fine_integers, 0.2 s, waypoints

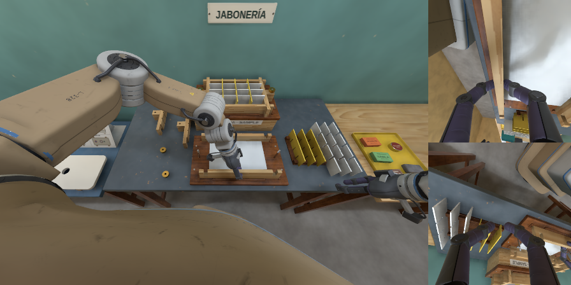R 330 -363 132, 28 19 -94, -58 82 0, 16, tips 0 -16 146, 0 16 147. L 314 -28 64, -6 -40 -92, 96 24 -16, 8, tips 0 12 145, 0 -13 146. Base. Head 15 57. Camera 84 16 605, 52 14 -84, 26 -97 0
33038,-36347,13205,-8492,26758,1472,1579,0,-1647,14567,0,1593,14682,31373,-2756,6400,17433,23093,-5337,823,0,1214,14486,0,-1269,14582,0,0,0,2613,9953

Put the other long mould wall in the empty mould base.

33032,-36412,13183,-8442,26703,1467,1455,0,-1635,14578,0,1556,14693,30783,-2783,6192,17373,22416,-3871,0,0,-1156,13204,0,2235,12381,1,-5,0,2609,9953
